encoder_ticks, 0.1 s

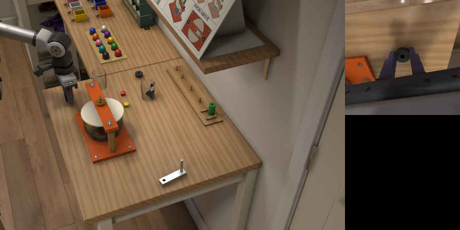R joints -105 96 102 137 95 78 -37, 496 205 21, 0 0 -100, -11 99 0, 28. Torso joints 664. Base. Camera 344 -1037 1028, 30 68 -67, 92 -40 2
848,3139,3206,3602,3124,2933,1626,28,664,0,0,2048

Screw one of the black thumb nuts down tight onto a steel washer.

852,3156,3164,3608,3081,2950,1551,0,664,0,0,2048
